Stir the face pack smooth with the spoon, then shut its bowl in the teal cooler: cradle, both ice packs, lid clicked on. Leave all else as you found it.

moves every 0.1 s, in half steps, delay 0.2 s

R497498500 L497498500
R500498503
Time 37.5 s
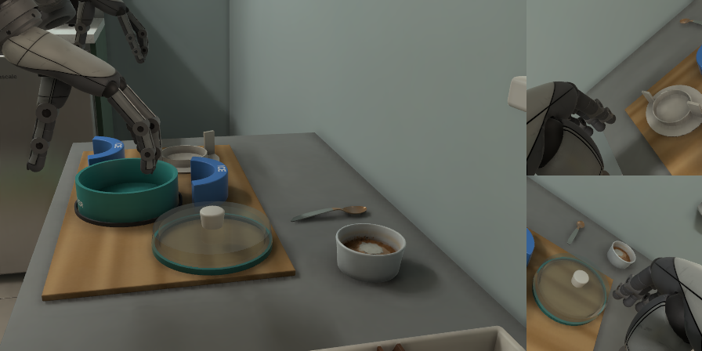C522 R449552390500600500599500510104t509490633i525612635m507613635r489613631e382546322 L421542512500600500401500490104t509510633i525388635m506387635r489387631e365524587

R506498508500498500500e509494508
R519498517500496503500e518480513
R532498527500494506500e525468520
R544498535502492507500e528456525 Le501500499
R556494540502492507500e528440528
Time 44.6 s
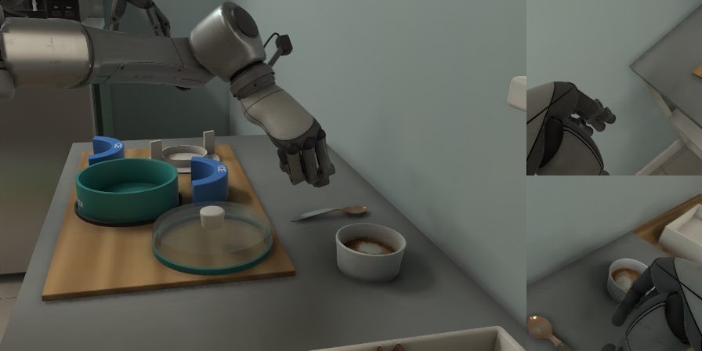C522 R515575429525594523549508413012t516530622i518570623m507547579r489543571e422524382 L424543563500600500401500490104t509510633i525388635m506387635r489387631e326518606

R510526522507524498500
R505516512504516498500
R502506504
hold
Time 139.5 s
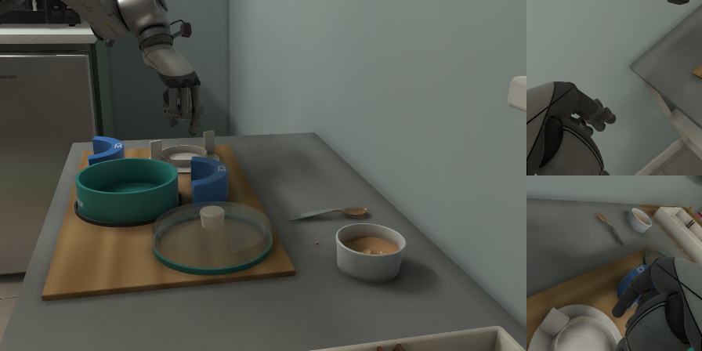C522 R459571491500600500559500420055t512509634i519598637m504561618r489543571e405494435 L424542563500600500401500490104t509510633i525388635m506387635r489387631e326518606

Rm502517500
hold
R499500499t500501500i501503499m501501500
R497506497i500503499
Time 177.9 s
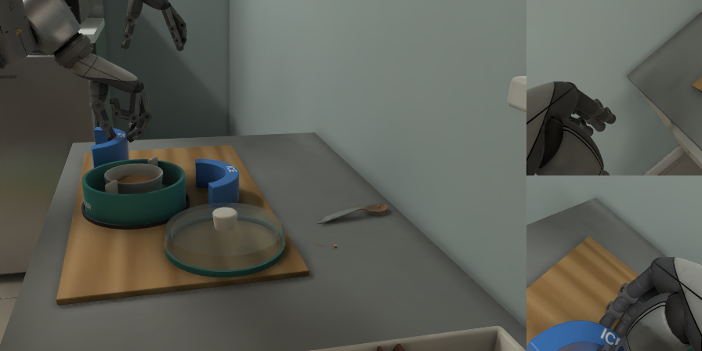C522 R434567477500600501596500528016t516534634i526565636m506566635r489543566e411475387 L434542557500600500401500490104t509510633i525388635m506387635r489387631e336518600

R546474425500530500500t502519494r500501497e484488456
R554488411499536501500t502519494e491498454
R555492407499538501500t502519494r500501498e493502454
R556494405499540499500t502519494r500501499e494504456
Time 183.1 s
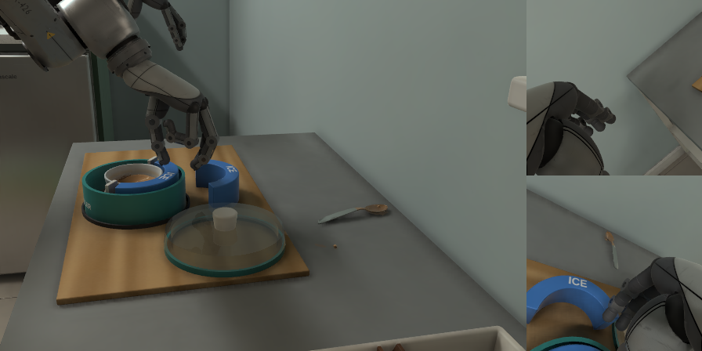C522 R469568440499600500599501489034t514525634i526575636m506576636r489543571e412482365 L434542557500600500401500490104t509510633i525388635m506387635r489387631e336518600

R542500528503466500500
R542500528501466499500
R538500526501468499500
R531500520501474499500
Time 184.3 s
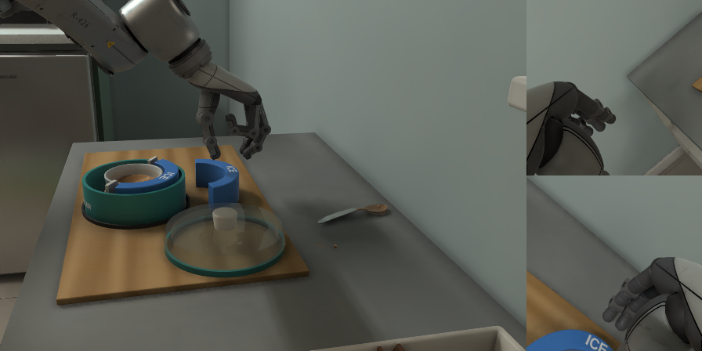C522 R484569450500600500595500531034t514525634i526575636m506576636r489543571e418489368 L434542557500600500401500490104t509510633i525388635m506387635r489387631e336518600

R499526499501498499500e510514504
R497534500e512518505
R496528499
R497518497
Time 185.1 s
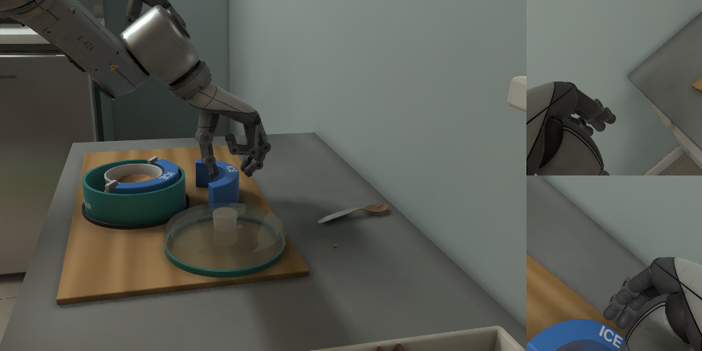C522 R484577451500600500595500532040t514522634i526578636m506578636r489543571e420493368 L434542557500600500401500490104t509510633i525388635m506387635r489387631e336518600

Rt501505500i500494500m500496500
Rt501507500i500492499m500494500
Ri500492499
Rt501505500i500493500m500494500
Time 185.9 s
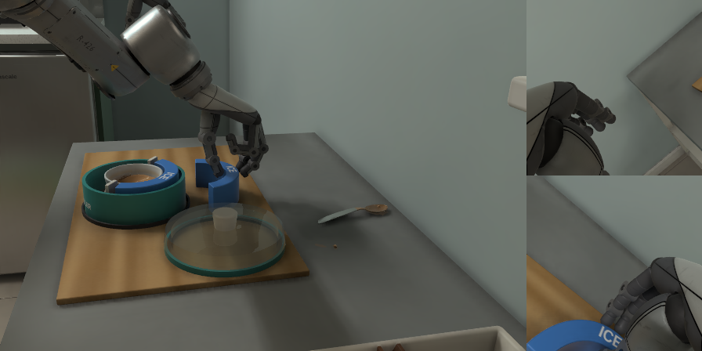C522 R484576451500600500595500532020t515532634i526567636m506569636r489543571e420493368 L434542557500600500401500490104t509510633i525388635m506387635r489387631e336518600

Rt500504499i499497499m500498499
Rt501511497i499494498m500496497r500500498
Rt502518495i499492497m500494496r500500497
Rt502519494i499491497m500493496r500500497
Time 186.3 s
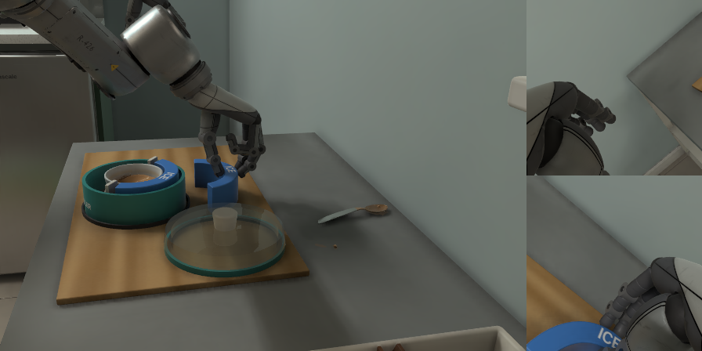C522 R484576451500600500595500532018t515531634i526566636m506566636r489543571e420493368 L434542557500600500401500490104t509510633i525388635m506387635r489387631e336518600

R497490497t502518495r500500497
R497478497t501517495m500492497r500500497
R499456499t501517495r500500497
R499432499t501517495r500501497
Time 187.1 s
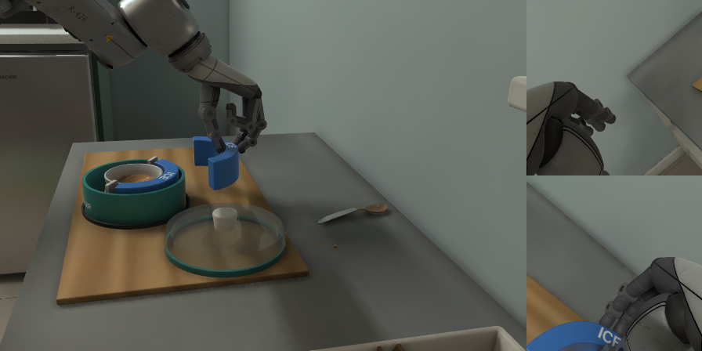C522 R484563451500600500594500534016t516533634i526565635m507566635r489544563e415485367 L434542557500600500401500490104t509510633i525388635m506387635r489387631e336518600

R476490494500466500500t502517495r500501498
R473496494500462500500t502517495r500502499
R470496494500462500500t502518495
R470498494499462501500t502518495
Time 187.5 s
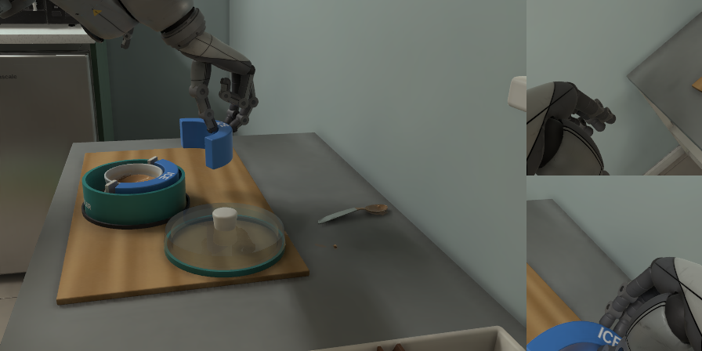C522 R480557450501600500585499553016t516533634i526565635m507566635r489546560e412485361 L434542557500600500401500490104t509510633i525388635m506387635r489387631e336518600

R470496494500462503500t502517495e498508479
R470498494501460501500t502517494e499512480
R470498494500460500500t502517494
R470498494500462500500t502517494
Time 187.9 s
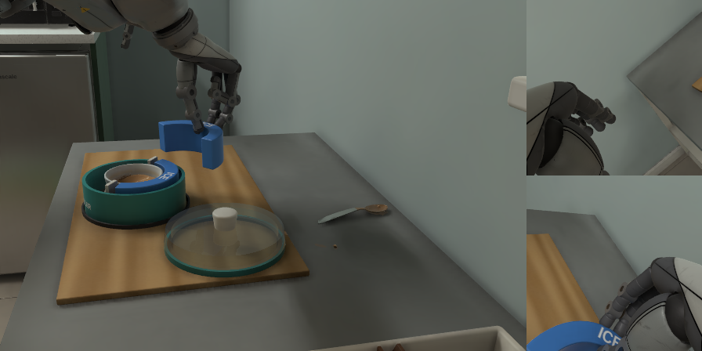C522 R474557449500600500567500574016t516533634i526565635m507566635r489547560e411486355 L434542557500600500401500490104t509510633i525388635m506387635r489387631e336518600

R473496494500462500500t502517495
R471498493500460500500t502517495
R470498494500460503500t502517495
R470498494500460503500t502517495
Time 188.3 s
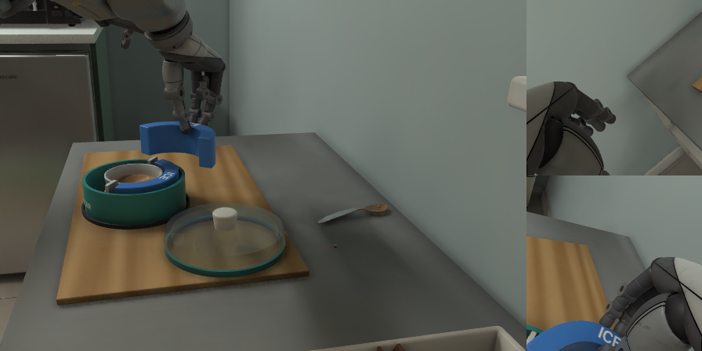C522 R468557448501600500543499590016t516533634i526565635m507566635r489547560e412492351 L434542557500600500401500490104t509510633i525388635m506387635r489387631e336518600

R473498494500462500500t502517495
R471498493500462500500t502518495e511524497
R471498493499462501500t502518495
R470498494499460501500t502517495
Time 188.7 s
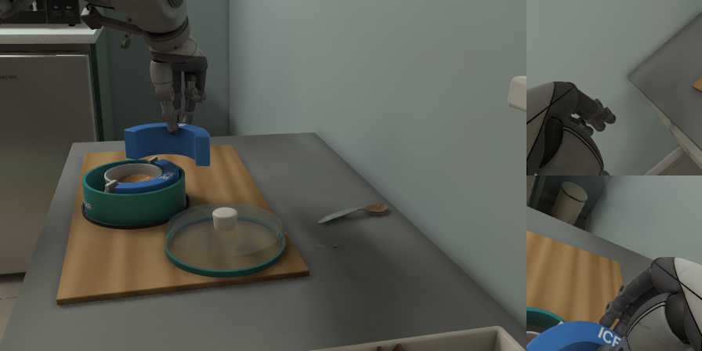C522 R462557448501600501516499599016t516533634i526565635m507566635r489547560e414498348 L434542557500600500401500490104t509510633i525388635m506387635r489387631e336518600

R471498496499460501500t502517494
R471498496500462500500t502517494
R470498494500462500500t502517494
R470498494499462501500t502517495e515516513
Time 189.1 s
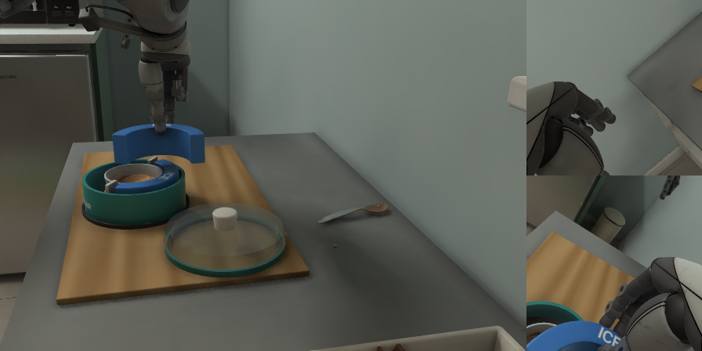C522 R457557447500600500487500599016t516533634i526565635m507566635r489547560e417503348 L434542557500600500401500490104t509510633i525388635m506387635r489387631e336518600

R470498494499460501500t502517495e515514516
R471498496499460501500t502517495e515516516
R473498494500462500500t502518495e515516516
R471498493500462500500t502518495e514514518
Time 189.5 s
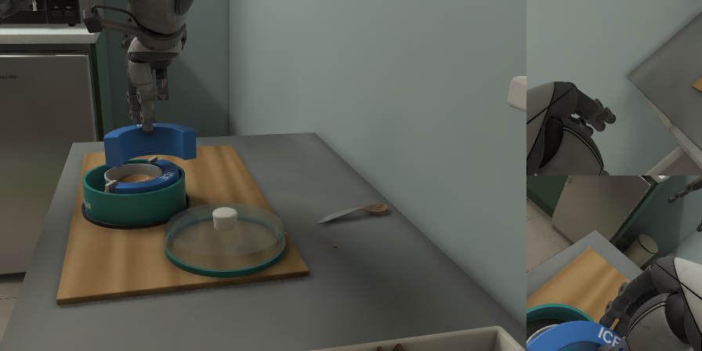C522 R450557446500600501460500592016t516533634i526565635m507566635r489547560e419506350 L434542557500600500401500490104t509510633i525388635m506387635r489387631e336518600

R470498494499460501500t502517495e514512521
R471498496499460501500t502517494
R471498496500462500500t502517494
R470498494500462500500t502517494
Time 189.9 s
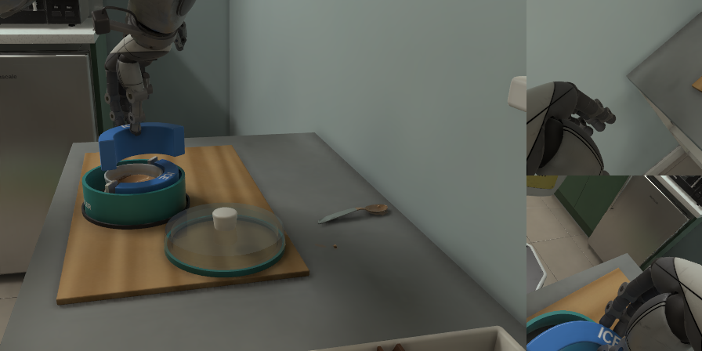C522 R445557445500600501435500576016t516533634i526565635m507566635r489547560e421508353 L434542557500600500401500490104t509510633i525388635m506387635r489387631e336518600

R471498493500462500500t502517495
R471498496497462500500t502517495e511502526
R471500496497464500500t502517495
R474502496500466500500t502518495
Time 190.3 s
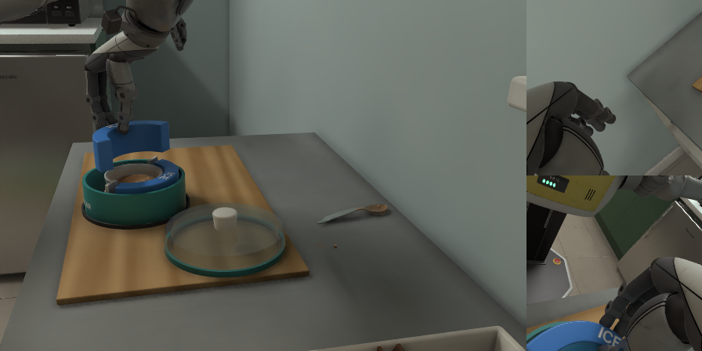C522 R439557444500600501417500555016t516533634i526565635m507566635r489547560e424510357 L434542557500600500401500490104t509510633i525388635m506387635r489387631e336518600

R480506495500474500500t502518495
R487506496500484500500t502517495
R493506496499492501500t502517494
Rt502517494
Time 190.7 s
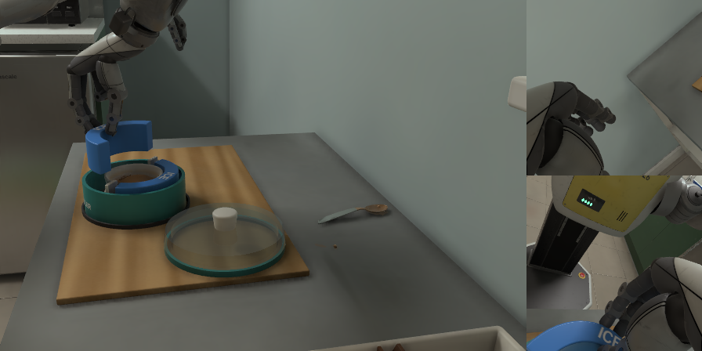C522 R435558444500600501407500536016t516533634i526565635m507566635r489547560e425511359 L434542557500600500401500490104t509510633i525388635m506387635r489387631e336518600

Rt502517494
Rt502517495
Rt502517495
R497500500t502517495
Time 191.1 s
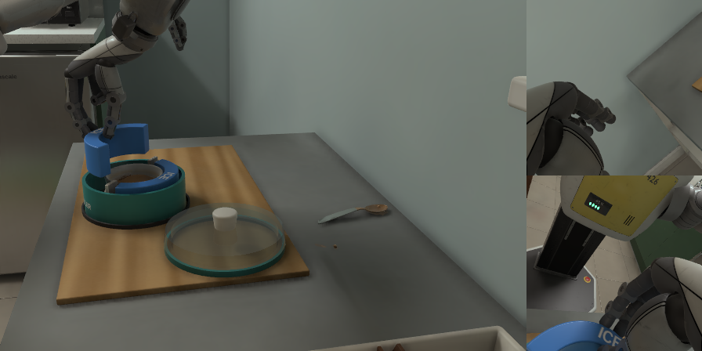C522 R434559443499600500406500534016t516533634i526565635m507566635r489547560e425512360 L434542557500600500401500490104t509510633i525388635m506387635r489387631e336518600

R496506502499502499500t502518495
R494520503497502497500t502518495
R496534502t502518495
R496540499t502517494e504518498
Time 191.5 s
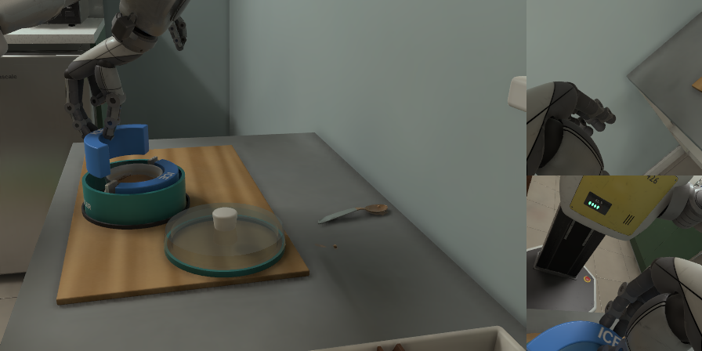C522 R434561444500600499406500535016t516533634i526565635m507566635r489547560e426513360 L434542557500600500401500490104t509510633i525388635m506387635r489387631e336518600

R497540497t502517494e504516498
R497534497t502517494
R499522499t502517495
R499510499t502517495
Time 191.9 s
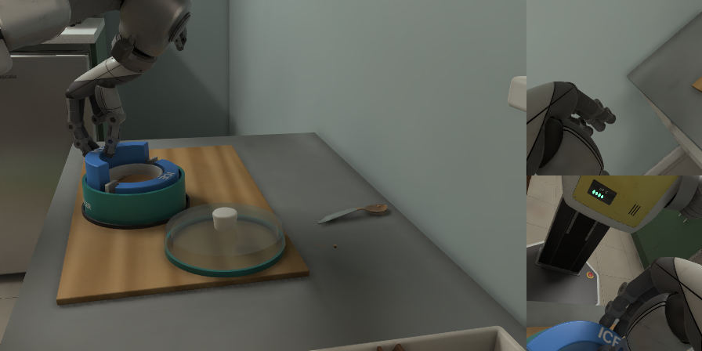C522 R434569444500600498406501535016t516533634i526565635m507566635r489547560e427516360 L434542557500600500401500490104t509510633i525388635m506387635r489387631e336518600

Rt502518495
Rt502518495
Rt502518495
Rt502518495
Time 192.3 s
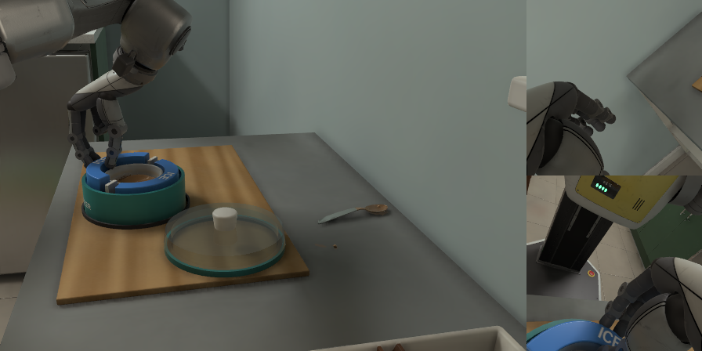C522 R434572444501600499406501535016t516533634i526565635m507565635r489547560e427517360 L434542557500600500401500490104t509510633i525388635m506387635r489387631e336518600

Rt501509498i499496499m500496499
Rt500500499i500499500m500499500
Rt500499500i500501500m500501500
hold
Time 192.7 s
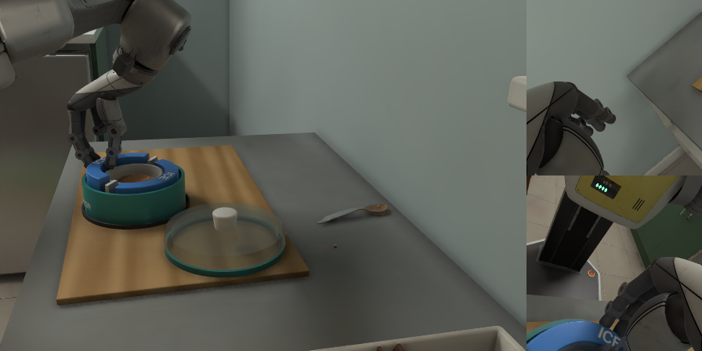C522 R434572444501600499406501535016t516533634i526565636m507566636r489547560e427517360 L434542557500600500401500490104t509510633i525388635m506387635r489387631e336518600

Rt500501500i500502500m500501500
Rt500499500i500503500m500503500r500499502
Rt499495500i500507500m500507500r500498505
Rt499493500i500508500m500508500r500499506
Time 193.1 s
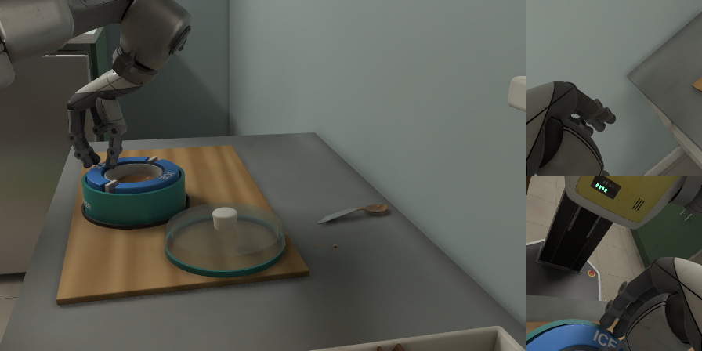C522 R434571444501600499406501535019t515532634i526567636m507567636r489547560e427517360 L434542557500600500401500490104t509510633i525388635m506387635r489387631e336518600

Rt499495500r500499506
Rt500498500r500499505
Rr500498504
Ri499500500r500499503
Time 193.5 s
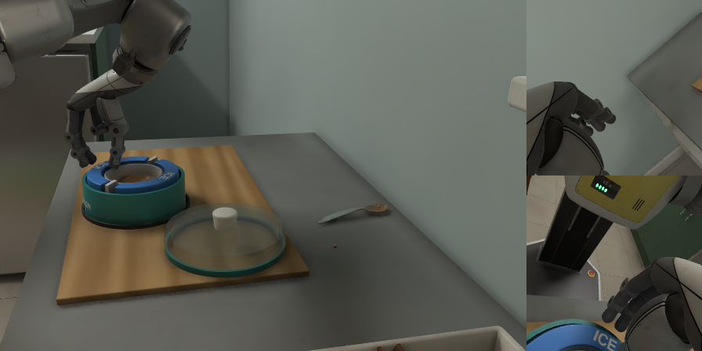C522 R434572444501600499406501535033t514526634i526575636m507575636r489545567e427517360 L434542557500600500401500490104t509510633i525388635m506387635r489387631e336518600

R499494499
R500484497r500500501
R507472490500502500500
R520464481500508500500
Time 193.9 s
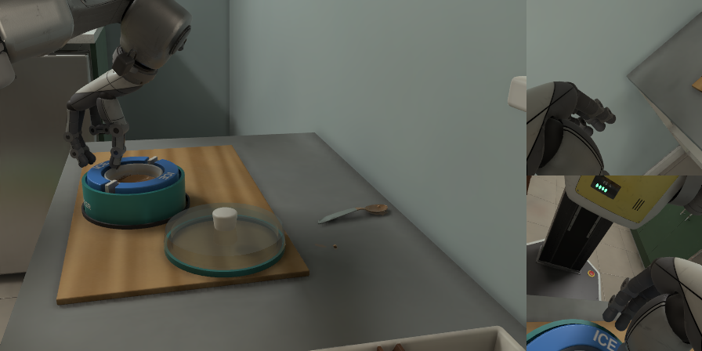C522 R434571444501600499406501535033t514526634i525575636m507575636r489544571e427517360 L434542557500600500401500490104t509510633i525388635m506387635r489387631e336518600

R541470467500514500500
R561484453500522500500e489496476
R576498442501526499500e489500474
R583502438501528499500
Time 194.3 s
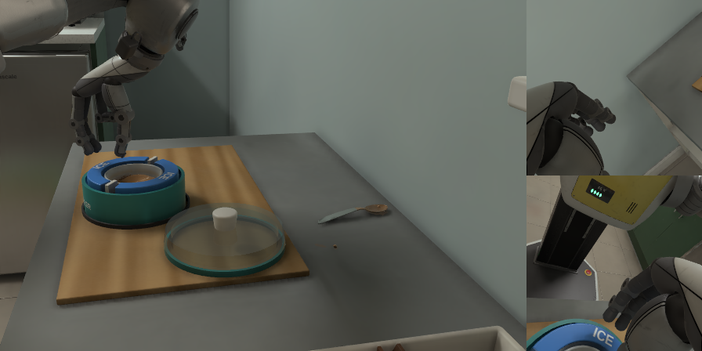C522 R440565439500600499409501542033t514526634i525575636m507575636r489544571e425515356 L434542557500600500401500490104t509510633i525388635m506387635r489387631e336518600

R585504436500528500500
R583506438500528500500
R585508436501528499500
R586506435501530499500e501510499
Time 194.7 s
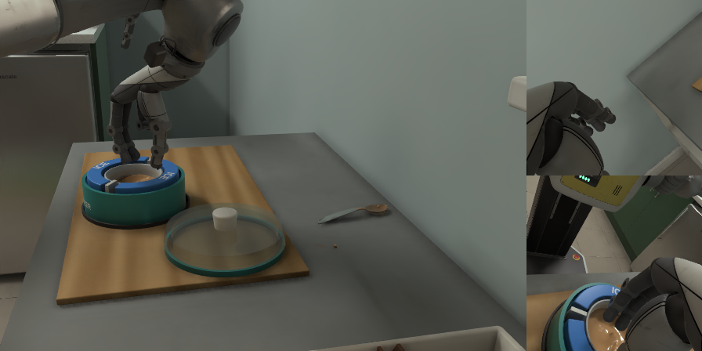C522 R458566427499600499419500559033t514526634i525575636m507575636r489544571e423517351 L434542557500600500401500490104t509510633i525388635m506387635r489387631e336518600

R582506436500528500500e503504508
R578504441499526499500
R564504453499522499500
R544504467500516497500
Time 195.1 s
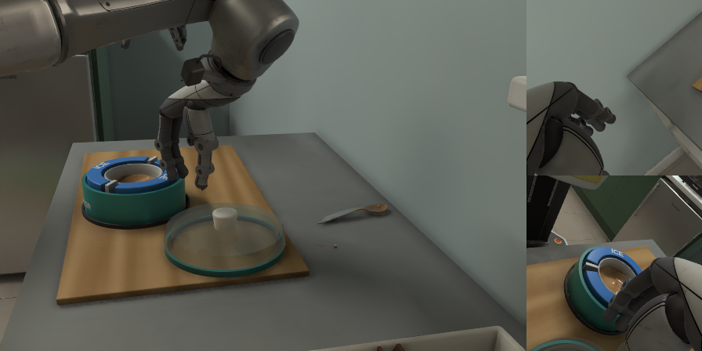C522 R476567414499600501433499575033t514526634i525575636m507575636r489544571e424519352 L434542557500600500401500490104t509510633i525388635m506387635r489387631e336518600

R523502480500510497500
R508498491
hold
hold
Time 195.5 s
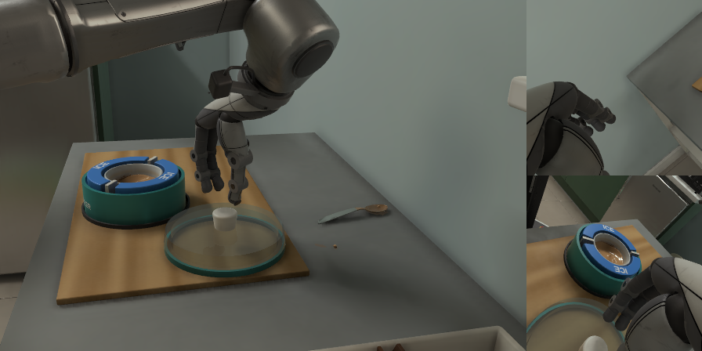C522 R484568408499600501442499581033t514526634i525575636m507575636r489544571e425520353 L434542557500600500401500490104t509510633i525388635m506387635r489387631e336518600

hold
R499500499t500498500i500503500m500503500
R499502499t499494500i500507500m500507500
Rt499492500i500508500m500508500
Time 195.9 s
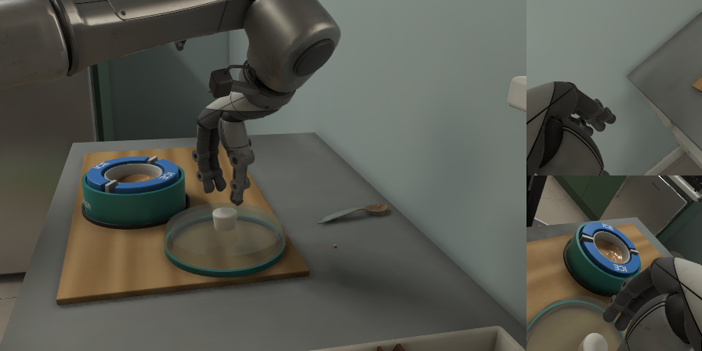C522 R485568408500600500442500581033t514526634i525575636m507575636r489544571e425520353 L434542557500600500401500490104t509510633i525388635m506387635r489387631e336518600

R497504500
R497514500
R497526500
R499536499
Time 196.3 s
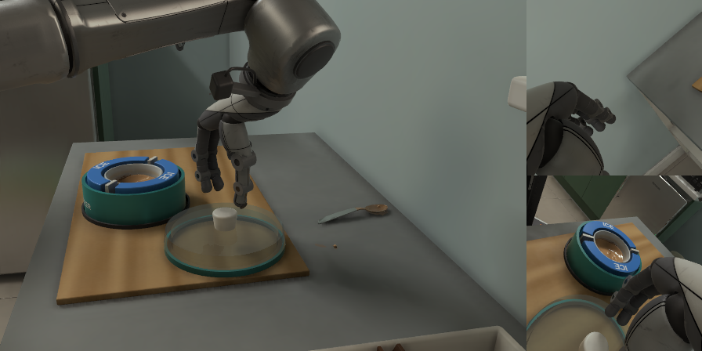C522 R485569408500600500442500581049t513518634i525583636m507583636r489544571e425521353 L434542557500600500401500490104t509510633i525388635m506387635r489387631e336518600

R499540499
R499530499
R497518497
hold
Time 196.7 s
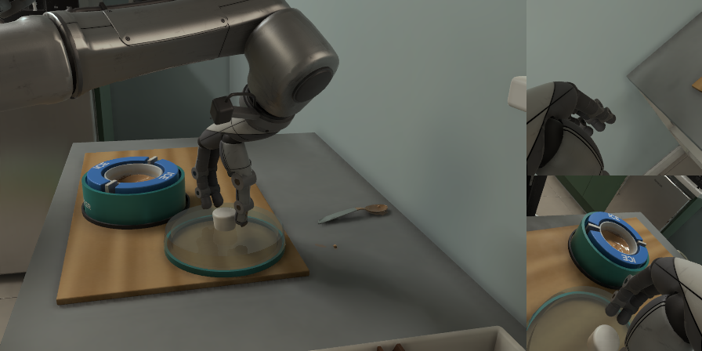C522 R485577408500600500442499581050t513518634i525584636m507584636r489544571e425525352 L434542557500600500401500490104t509510633i525388635m506387635r489387631e336518600

R497500500
hold
Rm500501500
Rt501504500i500498500m500498500
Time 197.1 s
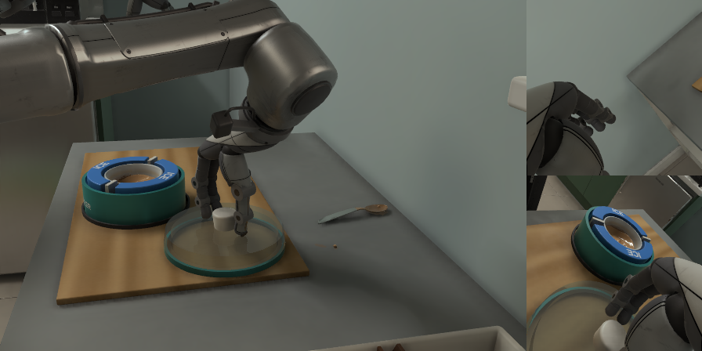C522 R485578408500600500442500581050t513517634i525584636m507583636r489544571e425526352 L434542557500600500401500490104t509510633i525388635m506387635r489387631e336518600

Rt501507500i500495500m500495500
Rt501506500i500495500
Rt501505500i500495500m500494500
Rt501505500i500495500m500494500
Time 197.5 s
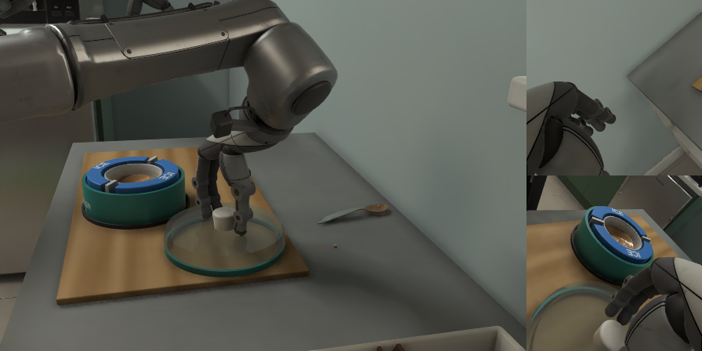C522 R485578408500600500442500581043t514521634i525580636m507580636r489544571e425526352 L434542557500600500401500490104t509510633i525388635m506387635r489387631e336518600

Ri500494500m500494500
Rt501505500i500494500m500494500
Rt501506500i500494500m500494500
Rt501506500i500499500m500499500
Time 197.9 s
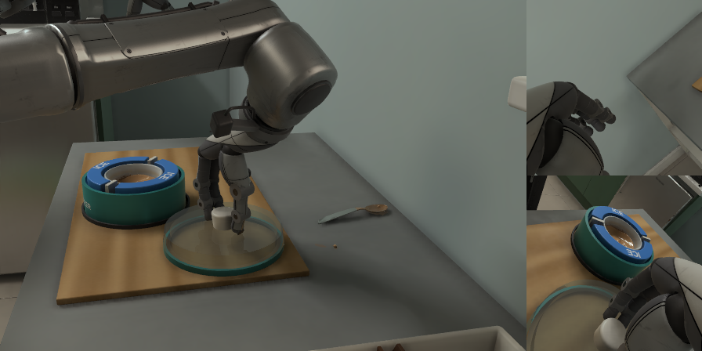C522 R485578408500600500442500581032t514525635i525574636m507573636r489544571e425526352 L434542557500600500401500490104t509510633i525388635m506387635r489387631e336518600

Rt501506500
Rt500502499i500498499m500498499
Rt501515495i499489497m500490496r500500499
Rt503528490i498482495m499483493r500500497
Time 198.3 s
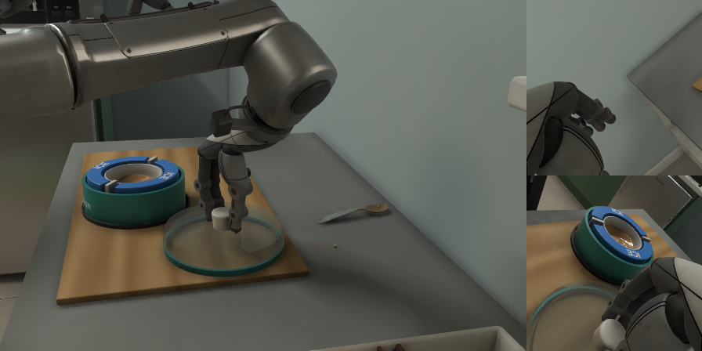C522 R485578408500600500442500581027t515530635i525573636m507572636r489544571e425526352 L434542557500600500401500490104t509510633i525388635m506387635r489387631e336518600

Rt504538484i497478493m499480491
R497496497t504538484i497480493r500500497
R497486497t504538484i497480493r500500497e503488508
R499472499t504538484r500500497
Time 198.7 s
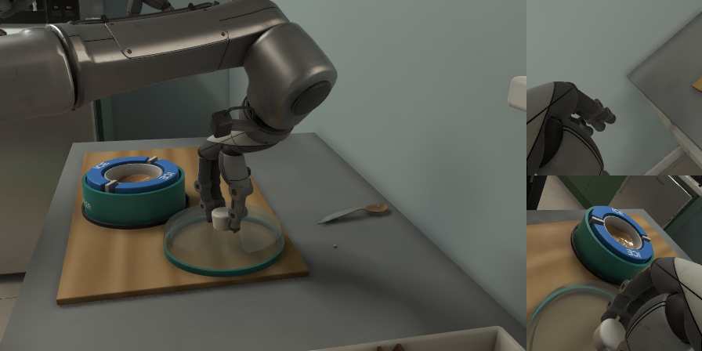C522 R485578408500600500442500581022t515531634i526569635m507568635r489544568e425526352 L434542557500600500401500490104t509510633i525388635m506387635r489387631e336518600

R499448499t504538484r500500497
R493430502500498500500t504538484r500501497
R479430514500492500500t504538484r500501497
R463442529500486500500t504538483r500501497
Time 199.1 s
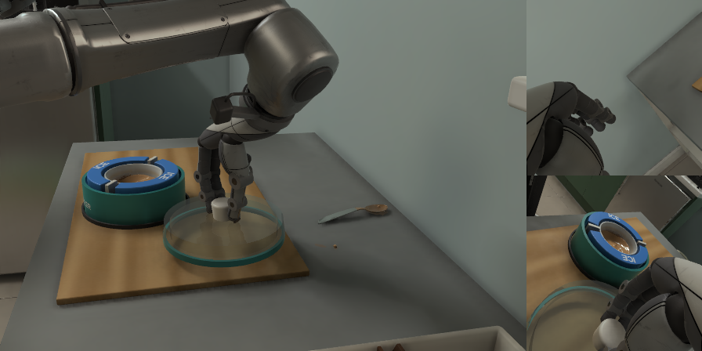C522 R485571408500600500441500581021t515531634i526569635m507568635r489544565e425521353 L434542557500600500401500490104t509510633i525388635m506387635r489387631e336518600

R443462545500476500500t504538483e496474507
R425478559500470500500t504538483r500501498
R417488568500466500500t504537484
R414490571500466500500t504537484r500502499
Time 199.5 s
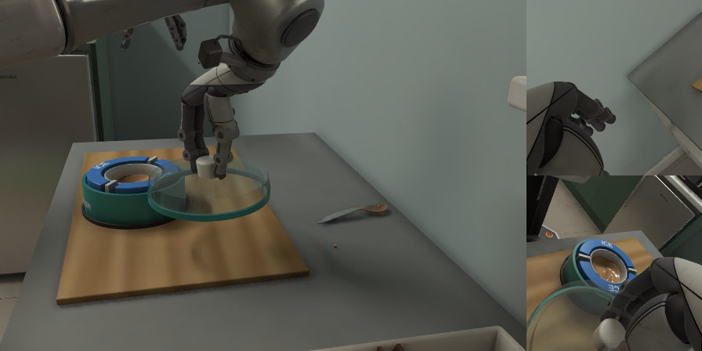C522 R476560415500600500431500573021t515531634i526569635m507568635r489545561e424515353 L434542557500600500401500490104t509510633i525388635m506387635r489387631e336518600

R413490572501466501500t504537484
R416492569501466501500t504537484e510492531
R428500559501470501500t504537484i496480492e510494531
R441510547500476503500t504537484
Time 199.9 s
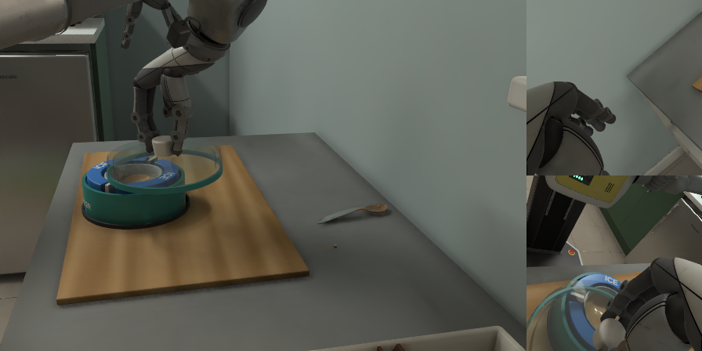C522 R458559430501600500416501554021t515531634i526569635m507568635r489547560e425513356 L434542557500600500401500490104t509510633i525388635m506387635r489387631e336518600

R465514527501486501500t504537484
R482514511t504537484m499482492
R493508502t504537484
Rt504537484
